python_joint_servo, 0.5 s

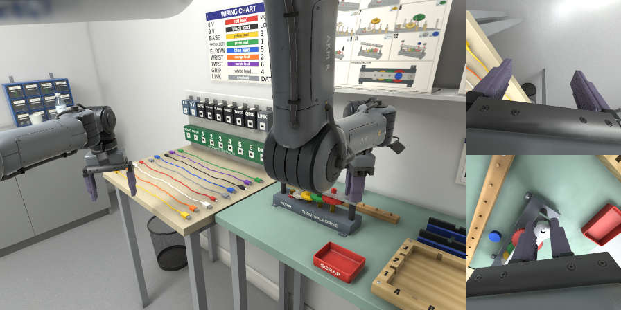R joints 2 0 54 91 -39 -93 -92, 316 -517 886, 0 0 -100, -98 21 0, 24. L joints 11 -4 -17 80 2 -92 16, 481 108 896, 0 0 -100, 0 100 0, 94. Torso joints 609. Base. Camera -295 -109 1261, 93 -15 -35, -18 -98 -5
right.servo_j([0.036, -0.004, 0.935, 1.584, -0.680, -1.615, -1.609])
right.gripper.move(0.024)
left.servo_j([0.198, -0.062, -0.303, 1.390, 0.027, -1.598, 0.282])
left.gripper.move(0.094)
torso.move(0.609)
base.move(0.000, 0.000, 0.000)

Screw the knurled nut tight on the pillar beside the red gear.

right.servo_j([-0.008, -0.015, 0.817, 1.625, -0.179, -1.612, -0.902])
right.gripper.move(0.000)
left.servo_j([0.197, -0.062, -0.303, 1.391, 0.027, -1.598, 0.282])
